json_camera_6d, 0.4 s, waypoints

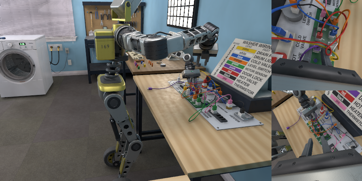R 348 -147 991, 13 53 84, 97 9 -21, 28. L 385 -19 1259, 10 97 -20, -98 7 -17, 28. Base. Camera 515, 0 -92 -39
{"right": {"position": [0.348, -0.147, 0.991], "rotation": [0.182, -0.843, 0.506, 0.975, 0.086, -0.207], "gripper": 0.028}, "left": {"position": [0.385, -0.019, 1.259], "rotation": [0.152, -0.217, -0.964, -0.983, 0.066, -0.170], "gripper": 0.028}, "base": [0.000, 0.000, 0.000]}

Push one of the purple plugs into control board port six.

{"right": {"position": [0.348, -0.147, 0.991], "rotation": [0.182, -0.843, 0.506, 0.975, 0.086, -0.207], "gripper": 0.028}, "left": {"position": [0.385, -0.024, 1.260], "rotation": [0.155, -0.187, -0.970, -0.983, 0.067, -0.170], "gripper": 0.028}, "base": [0.000, 0.000, 0.000]}
